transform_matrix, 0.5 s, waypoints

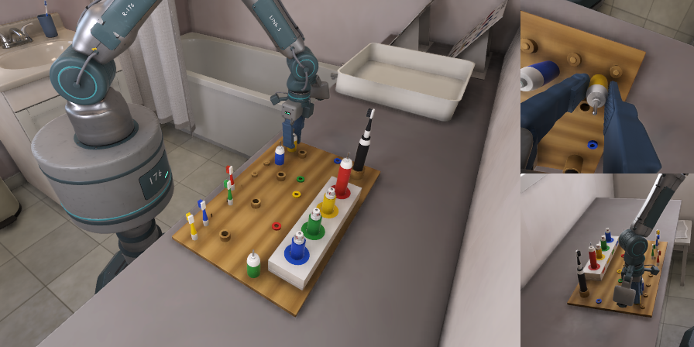R 538 226 43, -1 0 -100, 30 95 0, 27. Camera 666 -603 616, -21 73 -65, 96 28 0
matrix: -0.952 0.305 -0.008 0.538 0.305 0.952 0.002 0.226 0.008 -0.001 -1.000 0.043; gripper: 0.027

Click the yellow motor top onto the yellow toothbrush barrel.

matrix: -0.952 0.305 -0.007 0.564 0.305 0.952 0.002 0.178 0.007 0.000 -1.000 0.110; gripper: 0.000
